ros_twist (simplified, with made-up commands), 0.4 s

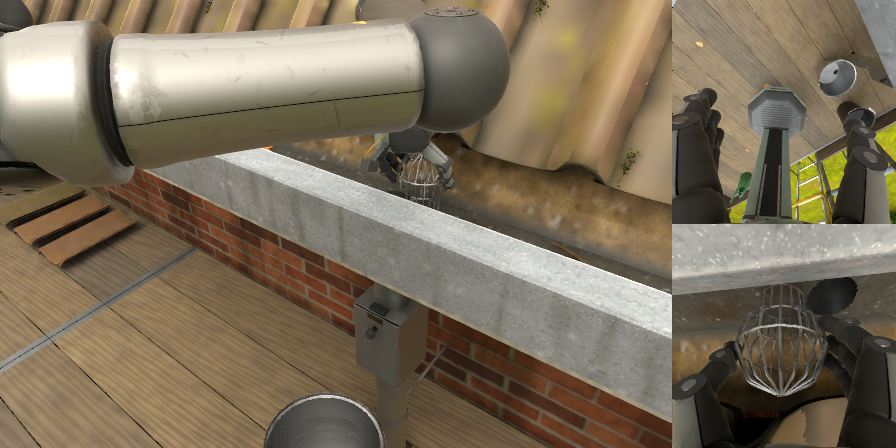R 488 -655 906, 28 -35 -89, 74 67 -3, 86, tips 0 -55 145, 23 43 147, 0 49 147, -23 48 147. L 559 -27 1087, 0 0 -100, 0 -100 0, 126, tips 0 76 145, 23 -74 147, 0 -74 147, -23 -74 147. Camera -295 -461 1352, 82 -4 -57, -9 -99 -6

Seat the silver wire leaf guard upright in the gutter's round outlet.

right_twist: {linear: {x: 0.083, y: 0.077, z: -0.006}, angular: {x: 0.00, y: 0.00, z: 0.00}}
right_gripper: {position: 0.071}
right_thumb: {thumb_x: 0.000, thumb_y: 0.000, thumb_z: 0.000}
right_index: {index_x: 0.000, index_y: 0.000, index_z: 0.000}
right_middle: {middle_x: 0.000, middle_y: 0.000, middle_z: 0.000}
right_ring: {ring_x: 0.000, ring_y: 0.000, ring_z: 0.000}
left_twist: {linear: {x: 0.001, y: 0.000, z: 0.000}, angular: {x: 0.00, y: 0.00, z: 0.00}}
left_gripper: {position: 0.126}
left_thumb: {thumb_x: 0.000, thumb_y: 0.000, thumb_z: 0.000}
left_index: {index_x: 0.000, index_y: 0.000, index_z: 0.000}
left_middle: {middle_x: 0.000, middle_y: 0.000, middle_z: 0.000}
left_ring: {ring_x: 0.000, ring_y: 0.000, ring_z: 0.000}
